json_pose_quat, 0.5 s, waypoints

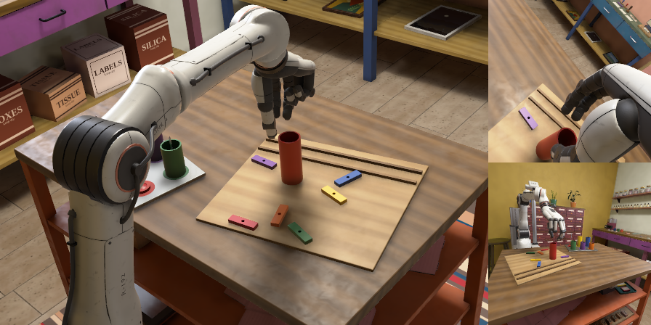R 676 94 160, -1 1 -100, 95 30 0, 53, tips 22 29 176, 33 103 178, 9 104 178, -14 57 94, -30 56 85. Base. Camera -312 -599 902, 64 51 -57, 57 -82 -10
{"arm": {"position": [0.676, 0.094, 0.160], "rotation": [0.005, -0.592, -0.806, -0.001], "gripper": 0.053, "thumb": [0.022, 0.029, 0.176], "index": [0.033, 0.103, 0.178], "middle": [0.009, 0.104, 0.178], "ring": [-0.014, 0.057, 0.094], "little": [-0.030, 0.056, 0.085]}, "base": [0.000, 0.000, 0.000]}

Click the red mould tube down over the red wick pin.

{"arm": {"position": [0.686, 0.072, 0.154], "rotation": [0.001, -0.594, -0.804, 0.002], "thumb": [0.022, 0.030, 0.176], "ring": [-0.014, 0.057, 0.093], "little": [-0.030, 0.055, 0.084]}}
